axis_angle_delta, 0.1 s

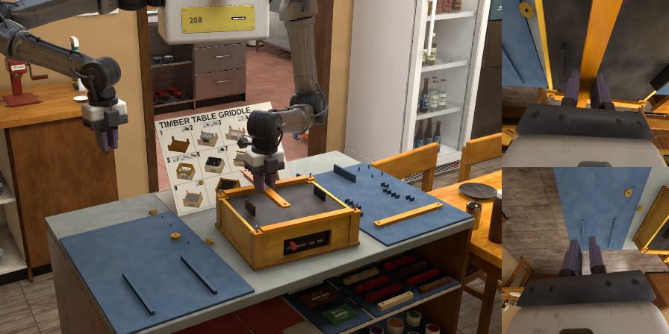R 341 -339 331, 0 0 -100, -41 91 0, 15. L 348 60 173, 0 0 -100, -17 99 0, 21. Base. Camera 1774 -363 846, -89 24 -38, 26 97 0

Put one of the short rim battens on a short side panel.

right position: 0.0 0.0 0.0
left position: 0.1 -0.8 0.0; gripper: 0.0
base: 0.0 0.0 0.0
